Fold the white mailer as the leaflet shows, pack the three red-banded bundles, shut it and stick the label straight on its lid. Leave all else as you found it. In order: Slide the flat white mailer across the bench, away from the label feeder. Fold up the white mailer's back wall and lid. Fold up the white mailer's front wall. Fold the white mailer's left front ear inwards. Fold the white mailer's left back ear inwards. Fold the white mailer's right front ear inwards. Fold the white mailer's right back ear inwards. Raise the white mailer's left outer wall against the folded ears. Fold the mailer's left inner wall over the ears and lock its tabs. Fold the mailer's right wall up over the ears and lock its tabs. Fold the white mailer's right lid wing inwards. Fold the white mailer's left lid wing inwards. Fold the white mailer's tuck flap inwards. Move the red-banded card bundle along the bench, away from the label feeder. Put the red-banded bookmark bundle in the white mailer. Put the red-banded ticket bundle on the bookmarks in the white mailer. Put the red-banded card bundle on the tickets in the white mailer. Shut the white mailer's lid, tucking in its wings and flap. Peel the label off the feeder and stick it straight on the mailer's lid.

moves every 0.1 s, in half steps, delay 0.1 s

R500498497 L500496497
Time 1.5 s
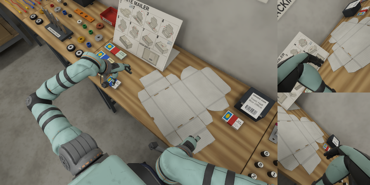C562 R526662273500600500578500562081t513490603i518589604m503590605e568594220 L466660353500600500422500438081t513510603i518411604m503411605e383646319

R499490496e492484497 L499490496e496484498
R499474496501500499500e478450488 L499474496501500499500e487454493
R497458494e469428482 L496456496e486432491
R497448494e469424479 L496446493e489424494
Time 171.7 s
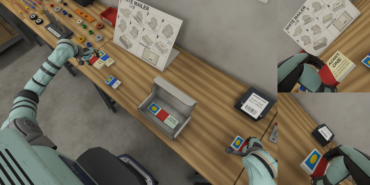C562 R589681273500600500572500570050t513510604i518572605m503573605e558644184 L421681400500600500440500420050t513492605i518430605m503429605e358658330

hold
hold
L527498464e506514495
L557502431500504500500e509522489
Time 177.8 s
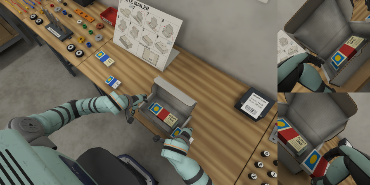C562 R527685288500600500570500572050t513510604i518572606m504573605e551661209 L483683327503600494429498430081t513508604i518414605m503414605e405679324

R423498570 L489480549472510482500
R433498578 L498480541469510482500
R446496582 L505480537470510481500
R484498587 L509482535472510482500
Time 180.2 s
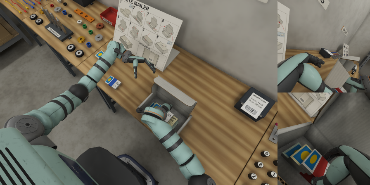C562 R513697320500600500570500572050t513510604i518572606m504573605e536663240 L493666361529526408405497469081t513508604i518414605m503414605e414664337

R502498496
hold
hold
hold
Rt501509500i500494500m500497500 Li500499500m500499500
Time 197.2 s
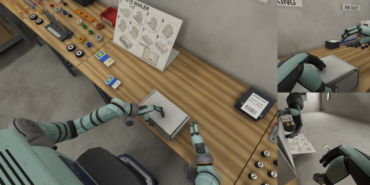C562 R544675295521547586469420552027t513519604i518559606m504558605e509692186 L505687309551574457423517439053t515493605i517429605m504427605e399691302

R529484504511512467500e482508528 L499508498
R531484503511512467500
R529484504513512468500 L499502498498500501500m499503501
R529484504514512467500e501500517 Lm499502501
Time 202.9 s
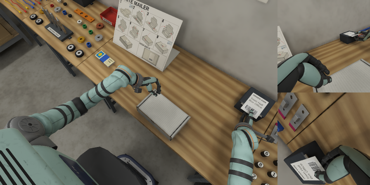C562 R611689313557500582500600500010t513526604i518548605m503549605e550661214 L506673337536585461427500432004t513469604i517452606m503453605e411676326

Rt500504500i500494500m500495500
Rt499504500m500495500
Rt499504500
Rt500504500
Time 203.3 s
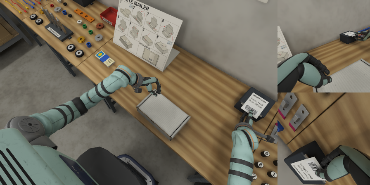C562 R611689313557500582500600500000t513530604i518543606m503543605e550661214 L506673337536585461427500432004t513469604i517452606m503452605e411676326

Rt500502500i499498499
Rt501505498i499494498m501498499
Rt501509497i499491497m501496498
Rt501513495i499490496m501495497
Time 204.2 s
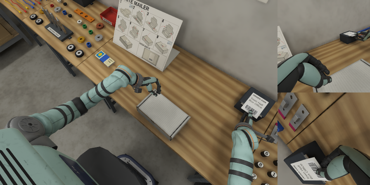C562 R611689313557500582500600500000t512532604i517540605m504541605e550661214 L506673337536585461427500432004t513469604i517452606m503452605e411676326

R497474500
R496462498
R495454497
R492446496
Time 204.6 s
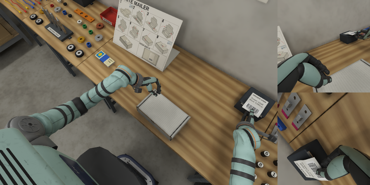C562 R611685313557500582500600500000t512532604i517540605m504541605e551660213 L506673337536585461427500432004t513469604i517452606m503452605e411676326

R483440496
R465448496498500501500
R439468496
R419482498498500501500e487524488
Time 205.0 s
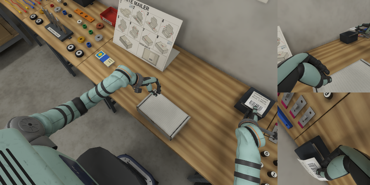C562 R607674312557501582500600499000t512532604i517540605m504541605e553657211 L506673337536585461427500432004t513469604i517452606m503452605e411676326

R408492497e481532493
R404498498498498504500e480530496
R399500499498498504500e480528501
R398502500497498503500e477530507
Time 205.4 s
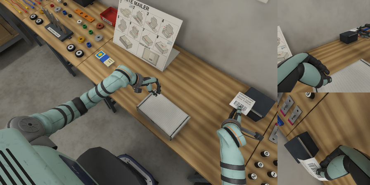C562 R588672311557503582498600498000t512532604i517540605m504541605e550663208 L506673337536585461427500432004t513469604i517452606m503452605e411676326

R395504500497498503500e472532510
R392506500497498503500e469534516
R392506500498500504500e464534520
R394506498498500504500i500492497e461534525
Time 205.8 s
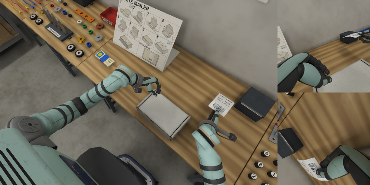C562 R566674311556506583496600496000t512532604i517540605m504541605e544670209 L506673337536585461427500432004t513469604i517452606m503452605e412676326

R394506498495498504500e458534528
R395506500e452534530
R395504500497498503500
R394506498498498504500i499493497
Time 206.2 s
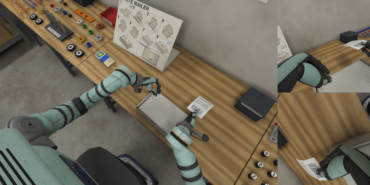C562 R543676311555509583494600494000t512532604i518540605m504541605e535678215 L506673337536585461427500432004t513469604i517452606m503452605e412676326

R395506497498500504500
R397504499497500503500
R397504499495498504500e440520535
R419504498e467508526
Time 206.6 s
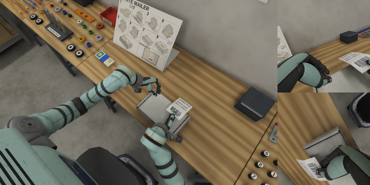C562 R520677311554512583491599492000t512532604i518540605m504541605e521684222 L506673337536585461427500432004t513469604i517452606m503452605e412676326

R462500498e490500513
hold
hold
hold
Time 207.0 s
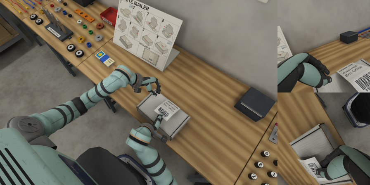C562 R509678311554513583490599490000t512532604i518540605m504541605e516685225 L506673337536585461427500432004t513469604i517452606m503452605e412676326

hold
R499504498495500507500e503498503 L524506469
R499512498489500512500e501496507 L551516443
R500514497488500513500e501496507 L561520435502502499500
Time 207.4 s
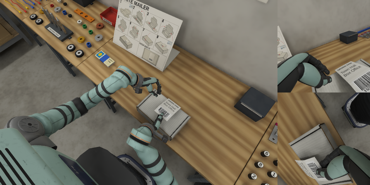C562 R509679311553516583488599489000t512532604i518540605m504541605e516685225 L508674335536585461427500432004t513469604i517452606m503452605e413677325

R502510496489500512500e501496507 L555520441
R500504497492500506500 L541522452
L527524467e512502490
R497498500 L511522482e500502500
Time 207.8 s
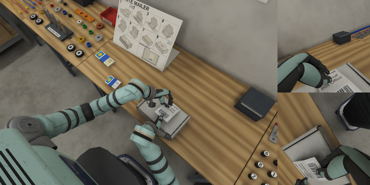C562 R510682311552526581480596481000t512532604i518540605m504541605e516685227 L520679323536585461426500433004t513469604i517452606m503452605e422678318

L502520493
L500520497
L500518497
L499518498
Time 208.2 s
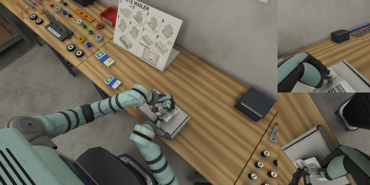C562 R509682311552527581481596481000t512532604i518540605m504541605e516685227 L522685321536585461426500433004t513469604i517452606m503452605e421679317

L499516498
L499512498
Lt499501500
Lm500497503
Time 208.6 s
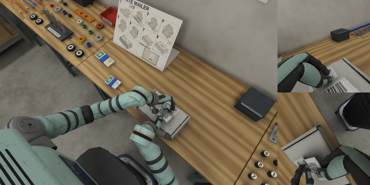C562 R510682311552527581481596481000t513532604i518541605m504541605e516685227 L522687321536585461426501433002t513468604i517452606m504455603e420680317

Lm500494504
Lm499492505
Lt499502501m499491505
R502498499 Lm499490506
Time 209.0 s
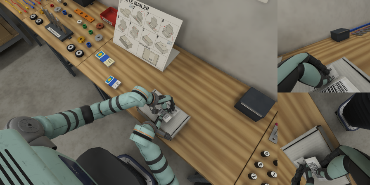C562 R509682311552527581481596481000t513533604i518541605m504541605e516685227 L522688321536585461426501433001t513468604i517452606m504457602e420680317

R503498500 Lt500503501m499489506
Lm499488506
Lm499488506
Lm499487506
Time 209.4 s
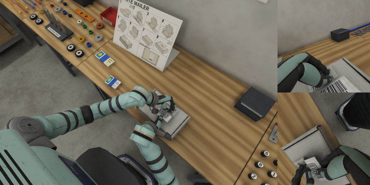C562 R510682311552527581481596481000t512533604i518541605m504541605e516685227 L522687321536585461426501433002t513468604i517452606m504456603e421680317

hold
R500496500t501507497i500496498m500498499 L499508498t499504501m499486506
R500494500t500501500i500499500m500499500e511492504 Lm499485506
R502494499t500499500i500501500m500501500e518488503 Lm499484506
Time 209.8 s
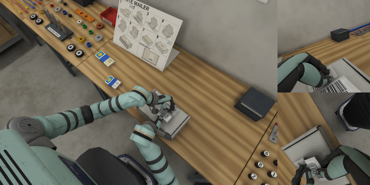C562 R510682311552527581481596481000t513532604i518541605m504541605e516685227 L522687321536585461426501433002t513468604i517452606m504456604e420680317

R502494499t500498500i500502501m500502500e518490503
R500494500t500498500m500503500e512494505 Lm499483507
Rt500497500i500503500m500503500
R501494502t500493500i500512500m500509500 Lm499482507
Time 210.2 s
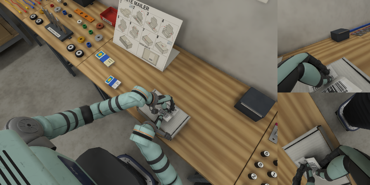C562 R510681311552526581481596481000t512530604i518542606m504543605e520683228 L522687321536585461426501433002t513468605i517452606m504455604e420680317

Rt500495500i500515499 Lt499505500
R497494497t500498500i500515499 Lm499481506
R491496489i499510499e503500497 Lt500500499
R487498485i500501500m500501500e507498496 Lt500499500
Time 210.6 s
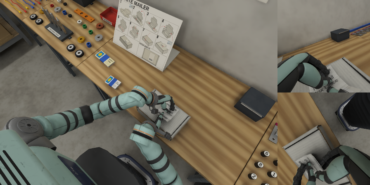C562 R509680311552527581481596481016t512525604i518555605m504552605e519683228 L522687321536585461426501433006t512472605i517452606m504454604e420680317

R484496485i500496501e505498496 Lt500498501m498480507
R483496483i500494501m500496498e497502497 Lt500499500i500501499m499488505
R479496481m500494497 Lt500498500i501500500
R478496480i500495500
